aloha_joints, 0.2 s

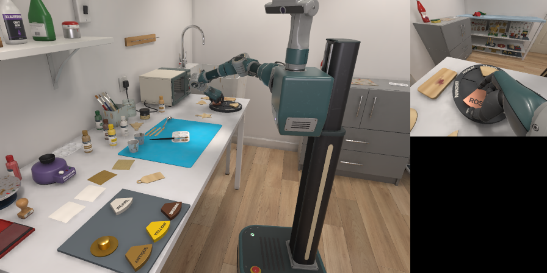R joints 98 66 -131 51 -99 101 5, 358 -703 37, -11 -56 -82, -98 19 -1, 32, tips 15 15 125, 15 80 126, 6 45 62, -11 43 56, -22 42 50. Torso joints 554. Base. Camera 281 1002 554, 8 -91 -41, -100 -9 1
[1.710, 1.152, -2.294, 0.884, -1.733, 1.768, 0.093, 0.34, 0.015, 0.015, 0.125, 0.015, 0.080, 0.126, 0.006, 0.045, 0.062, -0.011, 0.043, 0.056, -0.022, 0.042, 0.050, 0.554, 0.000, 0.000, 0.000]

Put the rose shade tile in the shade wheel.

[1.710, 1.152, -2.294, 0.884, -1.733, 1.769, 0.093, 0.31, 0.015, 0.014, 0.125, 0.015, 0.079, 0.126, 0.006, 0.044, 0.063, -0.011, 0.043, 0.056, -0.022, 0.042, 0.050, 0.554, 0.000, 0.000, 0.000]
